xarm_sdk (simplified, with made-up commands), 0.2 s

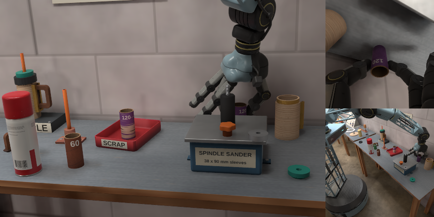R 942 125 63, 8 26 -96, -90 43 4, 31, tips 0 -29 175, 30 113 167, 0 25 177, -30 118 163. Base. Camera 216 -708 424, 48 82 -30, 85 -52 -6
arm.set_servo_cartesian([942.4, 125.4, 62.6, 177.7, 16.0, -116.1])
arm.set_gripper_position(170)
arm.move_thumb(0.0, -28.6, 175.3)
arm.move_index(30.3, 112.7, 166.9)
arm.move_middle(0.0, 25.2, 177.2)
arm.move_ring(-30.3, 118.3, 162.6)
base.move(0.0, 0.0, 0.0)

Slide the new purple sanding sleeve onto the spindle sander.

arm.set_servo_cartesian([941.8, 124.8, 79.0, 177.7, 16.0, -116.1])
arm.set_gripper_position(85)
arm.move_thumb(0.0, -13.9, 170.7)
arm.move_index(30.3, 109.4, 168.7)
arm.move_middle(0.0, 3.1, 169.3)
arm.move_ring(-30.3, 110.1, 168.7)
